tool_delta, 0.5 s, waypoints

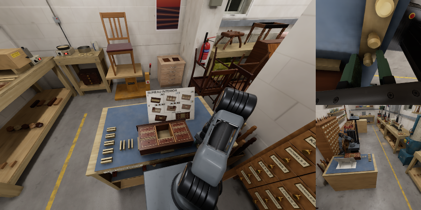R 303 756 351, -13 99 -8, 52 0 -85, 29. Base. Head -11 44. Camera 1562, 0 70 71, 100 0 0

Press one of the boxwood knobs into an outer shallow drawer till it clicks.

R500500500500500500471 B500500500 E499500
